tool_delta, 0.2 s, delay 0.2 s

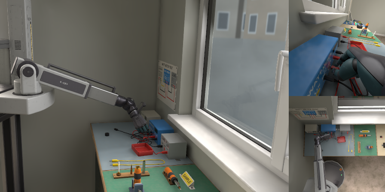R 52 639 1808, 52 85 9, 19 -1 -98, 0, tips 16 40 122, 16 59 122, 7 33 71, -8 29 65, -17 31 58. Base. Camera 678, 1 22 98, 100 -4 0

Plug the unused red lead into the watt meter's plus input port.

R505497504491500515500t510545467i513451465m500500499r500500498l500500500 B500500500
